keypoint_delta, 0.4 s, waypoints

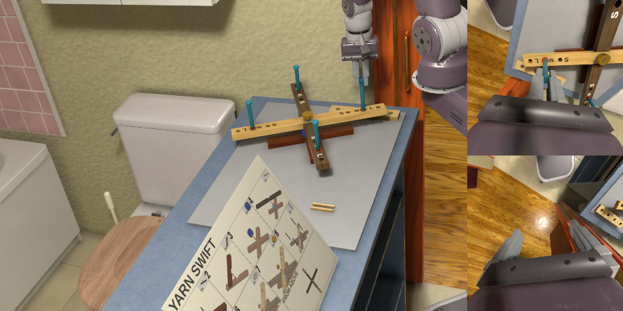R 590 767 1627, 0 100 0, -96 0 -30, 94. L 209 906 1587, 0 100 -1, -99 0 16, 13. Base. Camera 1078, -9 57 82, 99 16 0

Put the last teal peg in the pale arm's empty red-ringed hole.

R500500500 L500519499513501500487501504 B500500500
